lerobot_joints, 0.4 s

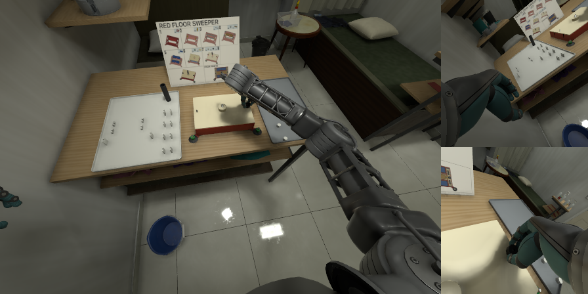R joints 61 37 -54 78 26 -109 96, 641 -367 918, 0 0 -100, 25 -97 0, 19, tips 15 30 124, 24 64 125, 6 64 124, -10 43 56. L joints 15 61 19 121 74 -97 6, 450 408 1080, 1 1 -100, -95 30 -1, 28, tips 15 -25 125, 24 -69 126, 7 -69 126, -10 -40 66. Torso joints 299. Base. Head -25 61. Camera 219 -27 1445, 43 -20 -88, -42 -91 0
{"right_j1.pos": 61.1, "right_j2.pos": 37.4, "right_j3.pos": -53.7, "right_j4.pos": 78.4, "right_j5.pos": 26.2, "right_j6.pos": -108.9, "right_j7.pos": 96.1, "right_grip.pos": 20, "right_thumb_x.pos": 15.5, "right_thumb_y.pos": 29.9, "right_thumb_z.pos": 123.7, "right_index_x.pos": 23.9, "right_index_y.pos": 64.1, "right_index_z.pos": 125.0, "right_middle_x.pos": 5.7, "right_middle_y.pos": 64.2, "right_middle_z.pos": 124.2, "right_ring_x.pos": -10.0, "right_ring_y.pos": 42.7, "right_ring_z.pos": 56.0, "left_j1.pos": 15.1, "left_j2.pos": 60.5, "left_j3.pos": 19.2, "left_j4.pos": 121.2, "left_j5.pos": 73.7, "left_j6.pos": -96.8, "left_j7.pos": 5.6, "left_grip.pos": 30, "left_thumb_x.pos": 14.9, "left_thumb_y.pos": -25.1, "left_thumb_z.pos": 124.7, "left_index_x.pos": 23.6, "left_index_y.pos": -68.6, "left_index_z.pos": 125.5, "left_middle_x.pos": 6.5, "left_middle_y.pos": -68.6, "left_middle_z.pos": 125.6, "left_ring_x.pos": -9.8, "left_ring_y.pos": -40.0, "left_ring_z.pos": 65.7, "t1.pos": 299.5, "forward.pos": 0.0, "left.pos": 0.0, "turn_left.pos": 0.0, "pan.pos": -24.9, "tilt.pos": 61.4}

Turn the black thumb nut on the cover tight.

{"right_j1.pos": 61.1, "right_j2.pos": 37.6, "right_j3.pos": -53.6, "right_j4.pos": 78.5, "right_j5.pos": 26.4, "right_j6.pos": -108.8, "right_j7.pos": 95.9, "right_grip.pos": 30, "right_thumb_x.pos": 15.6, "right_thumb_y.pos": 24.1, "right_thumb_z.pos": 124.2, "right_index_x.pos": 23.9, "right_index_y.pos": 69.5, "right_index_z.pos": 125.2, "right_middle_x.pos": 5.7, "right_middle_y.pos": 69.4, "right_middle_z.pos": 124.5, "right_ring_x.pos": -10.0, "right_ring_y.pos": 42.2, "right_ring_z.pos": 56.1, "left_j1.pos": 15.1, "left_j2.pos": 60.5, "left_j3.pos": 19.2, "left_j4.pos": 121.3, "left_j5.pos": 73.7, "left_j6.pos": -96.8, "left_j7.pos": 5.7, "left_grip.pos": 30, "left_thumb_x.pos": 15.0, "left_thumb_y.pos": -24.5, "left_thumb_z.pos": 124.9, "left_index_x.pos": 23.6, "left_index_y.pos": -68.5, "left_index_z.pos": 125.6, "left_middle_x.pos": 6.5, "left_middle_y.pos": -68.8, "left_middle_z.pos": 125.9, "left_ring_x.pos": -9.8, "left_ring_y.pos": -39.9, "left_ring_z.pos": 65.8, "t1.pos": 299.5, "forward.pos": 0.0, "left.pos": 0.1, "turn_left.pos": 0.0, "pan.pos": -24.7, "tilt.pos": 61.4}
